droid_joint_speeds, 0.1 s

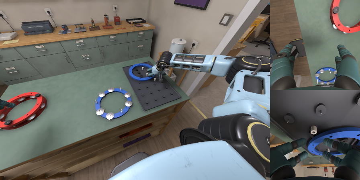R joints 107 73 -120 102 -113 57 147, 552 -418 40, 47 -16 -87, 33 94 1, 35, tips 19 -26 110, 19 25 110, -19 26 110, -19 -26 110. L joints 125 70 -107 104 -75 102 22, 437 342 199, 0 0 -100, 98 -21 0, 112, tips 19 66 131, 19 -66 131, -19 -66 131, -19 66 131. Torso joints 681. Base. Head -26 49. Camera 123 -35 497, 59 -29 -76, -44 -90 0

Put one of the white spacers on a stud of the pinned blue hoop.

[-0.06, 0.03, -0.03, 0.00, -0.05, -0.07, 0.02, 0.75, 0.000, 0.021, -0.005, 0.000, -0.023, -0.006, 0.000, -0.023, -0.006, 0.000, 0.022, -0.006, 0.00, 0.00, 0.00, 0.00, 0.00, 0.00, 0.00, 0.00, 0.000, 0.000, 0.000, 0.000, 0.000, 0.000, 0.000, 0.000, 0.000, 0.000, 0.000, 0.000, 0.000, 0.000, 0.000, 0.00, 0.00, 0.00]
